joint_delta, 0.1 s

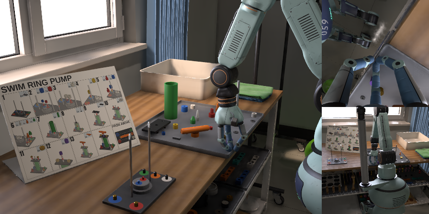R joints 7 11 137 7 31 -3, 255 -28 22, -17 6 -98, 97 -17 -18, 4, tips 0 -12 146, 7 6 145, -7 6 145. Torso joints 144. Base. Camera 119 1156 565, 30 -90 -32, -95 -31 0

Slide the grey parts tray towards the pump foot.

R500499499499503501519t500492500i509504501m491504501 B500500500
